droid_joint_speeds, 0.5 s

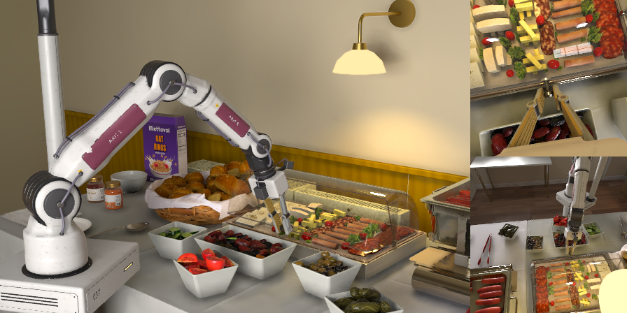R joints -47 44 88 0 28 163, 479 486 95, 23 24 -94, 89 -45 10, 22. Camera 860 -1332 732, -27 94 -22, 96 27 -2

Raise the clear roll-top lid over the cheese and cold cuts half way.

[-0.03, -0.04, -0.33, -0.01, 0.32, 0.03, 1.00]
